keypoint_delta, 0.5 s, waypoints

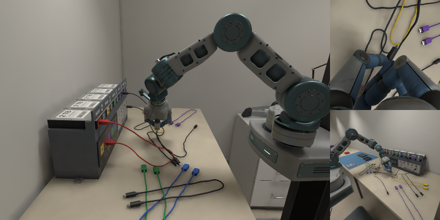R -22 362 845, -1 84 54, 100 0 1, 0, tips 0 -6 155, -23 0 95, 0 13 155, 16 0 125. Base. Camera 434, 1 33 95, 100 -3 0

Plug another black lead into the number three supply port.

R538493535427491480412491498t500512492i499500503m500490495r504500495 B500500500
